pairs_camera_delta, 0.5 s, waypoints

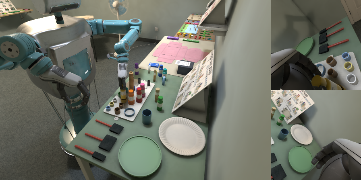R -208 35 527, 1 80 60, 100 4 -6, 41, tips 15 19 124, 21 75 126, 4 75 125. L -78 -25 905, 2 79 61, -10 -61 79, 21, tips 15 -29 124, 21 -65 125, 4 -64 125. Base. Camera 1419, -1 -79 -61

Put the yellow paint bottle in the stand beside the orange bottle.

R: position x=+0 y=+0 z=+0 grip=+1 thumb thumb_x=+0 thumb_y=+0 thumb_z=+0 middle middle_x=+0 middle_y=+0 middle_z=+0 | L: position x=+0 y=+21 z=+16 grip=-15 thumb thumb_x=+1 thumb_y=-11 thumb_z=-3 index index_x=+0 index_y=+7 index_z=-2 middle middle_x=+0 middle_y=+4 middle_z=-1 | base forward=+0 left=+0 turn_left=+0.0
